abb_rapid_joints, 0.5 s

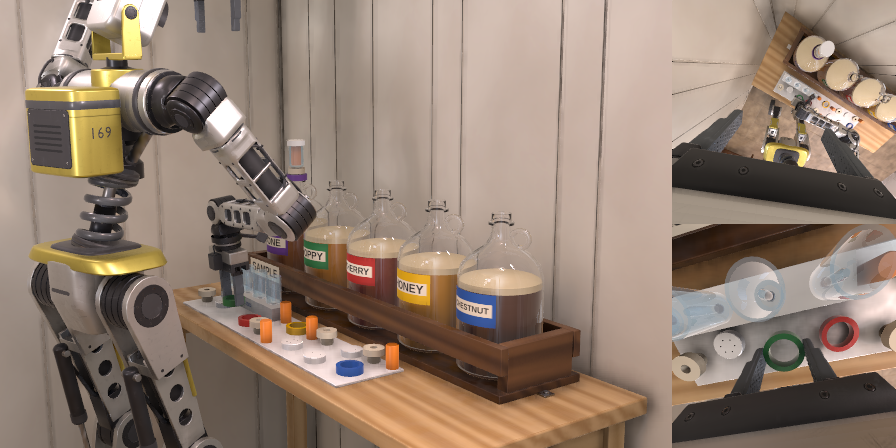R joints 37 16 -82 96 34 -88 95, 322 -10 49, 8 -2 -100, -29 -96 0, 51. L joints 150 12 -126 57 -32 110 -144, 427 123 671, 0 0 -100, 0 -100 0, 110. Torso joints 461. Base. Camera -1051 -1481 589, 75 63 -18, 64 -77 -1
T_ROB_R: MoveAbsJ [37.5,15.5,-81.6,95.8,34.3,-87.8,94.7], vmax, fine, tool0;
T_ROB_R: g_MoveTo 51.0;
T_ROB_L: MoveAbsJ [150.5,11.9,-126.4,56.9,-32.4,110.0,-144.4], vmax, fine, tool0;
T_ROB_L: g_MoveTo 110.0;
Set_torso [461.1];
Set_base [0.0,0.0,0.0];

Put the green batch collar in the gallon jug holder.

T_ROB_R: MoveAbsJ [46.9,18.9,-74.5,112.4,46.6,-103.7,95.1], vmax, fine, tool0;
T_ROB_R: g_MoveTo 41.0;
T_ROB_L: MoveAbsJ [150.5,12.0,-126.4,57.2,-32.4,109.8,-144.3], vmax, fine, tool0;
Set_torso [462.1];
Set_base [-0.2,0.0,0.0];
